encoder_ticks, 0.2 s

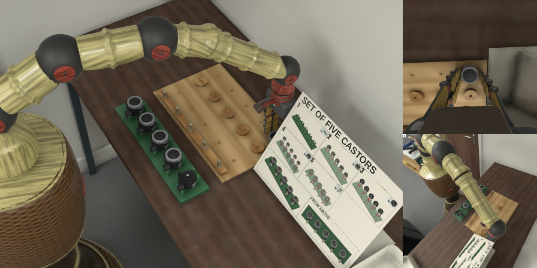R joints -3 59 20 47 0 54 -15, 816 49 39, 0 0 -100, 31 -95 0, 48. Torso joints 258. Base. Camera 314 -1071 1491, 14 62 -77, 97 -23 -1
2008,2717,2274,2581,2050,2662,1882,48,258,0,0,2048

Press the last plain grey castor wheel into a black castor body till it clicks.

2008,2717,2274,2580,2049,2663,1883,39,258,0,0,2048
